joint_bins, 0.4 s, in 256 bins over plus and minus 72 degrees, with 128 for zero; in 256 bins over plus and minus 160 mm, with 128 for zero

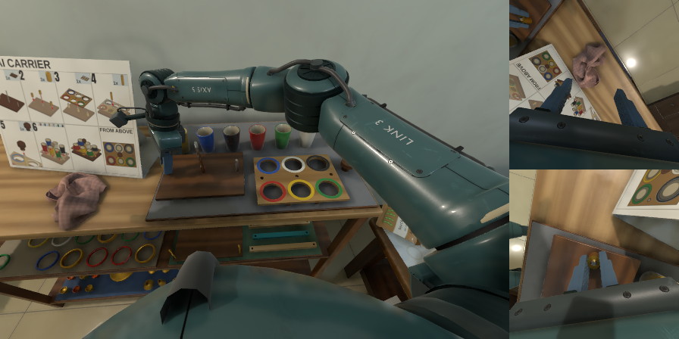R joints 95 -7 -102 52 -66 74 -54, 514 121 852, -8 25 -96, 94 33 1, 18. L joints 103 66 -72 96 -82 111 -119, 444 367 1036, 12 -6 -99, -48 87 -11, 70. Torso joints 282. Base. Head -14 46. Camera 107 -20 1211, 67 -17 -72, -25 -97 0

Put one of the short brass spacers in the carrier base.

127 127 127 127 127 127 128 0 128 128 128 128 128 128 128 163 128 128 128 128 128 128
